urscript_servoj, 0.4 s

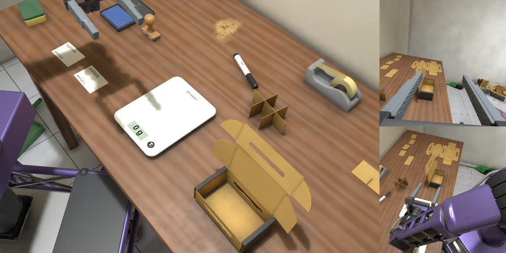R joints -92 30 -25 120 -56 93 -41, 310 211 315, 64 -76 -7, -75 -65 12, 80. Torso joints 88. Camera 493 -311 747, -5 58 -82, 100 9 0
servoj([-1.6087, 0.5280, -0.4307, 2.0872, -0.9716, 1.6291, -0.7083])
rq_move(0)
set_torso([0.088])

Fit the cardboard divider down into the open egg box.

servoj([-1.5866, 0.5329, -0.4286, 2.0944, -1.0060, 1.5778, -0.7130])
